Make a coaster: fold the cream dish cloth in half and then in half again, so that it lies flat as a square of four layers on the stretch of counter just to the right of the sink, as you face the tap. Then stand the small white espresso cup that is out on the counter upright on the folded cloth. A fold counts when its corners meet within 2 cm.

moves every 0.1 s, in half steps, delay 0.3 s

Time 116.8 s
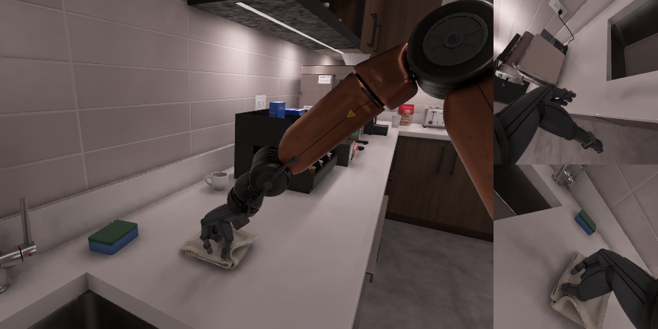C517 R489585381500600500413500548012t513523604i513557606m506536562r492534555e566491344 L482564215500600500596500527081t513510603i518411604m503411605r489410602e574491197

hold
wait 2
R500506500
R500512500
R500512500
R501510498
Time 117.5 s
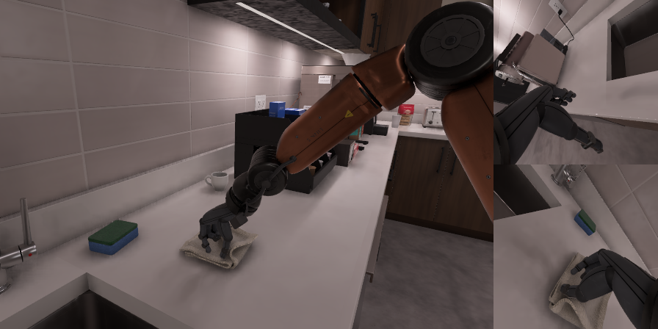C517 R488585381500600500413500548013t513521605i513557605m506536562r492534555e566492345 L481564215500600500596500527081t513510603i518411604m503411605r489410602e574491197

R501506498
hold
hold
hold
Ri500501500
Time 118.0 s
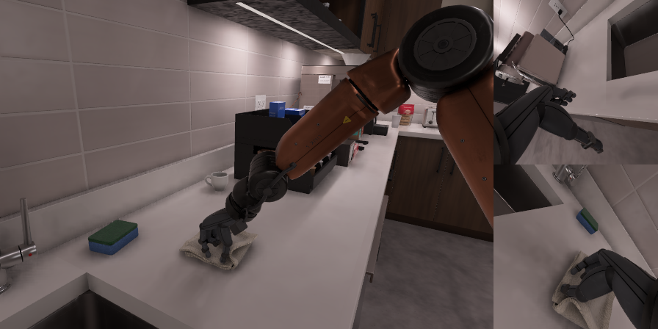C517 R488588381500600500412500548013t513521605i513557605m506536562r492534555e564493345 L481564215500600500596500527081t513510603i518411604m503411605r489410602e574491197

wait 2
R503500499t500505500i500496500
hold
R503500499t500505500i500495500
R504498498t500505500i500495500
R504498498t500505500i501495500
R504500498t500505500i501494500
R505500499t500505500i501494500
R505500499t500505500i501494500
